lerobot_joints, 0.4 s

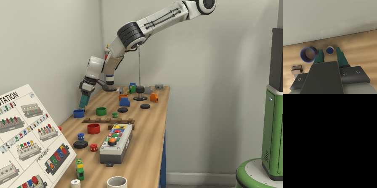R joints -36 72 120 87 132 53 106, 927 -35 44, 34 0 -94, 0 -100 0, 42. Torso joints 541. Base. Camera 435 1451 459, 12 -97 -23, -99 -12 -3
{"j1.pos": -36.1, "j2.pos": 71.6, "j3.pos": 120.3, "j4.pos": 87.5, "j5.pos": 131.9, "j6.pos": 52.8, "j7.pos": 105.7, "grip.pos": 45, "t1.pos": 541.2, "forward.pos": 0.0, "left.pos": 0.0, "turn_left.pos": 0.0}

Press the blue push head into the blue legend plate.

{"j1.pos": -35.2, "j2.pos": 70.6, "j3.pos": 120.6, "j4.pos": 85.2, "j5.pos": 132.1, "j6.pos": 51.6, "j7.pos": 106.2, "grip.pos": 45, "t1.pos": 541.2, "forward.pos": 0.1, "left.pos": 0.1, "turn_left.pos": 0.0}
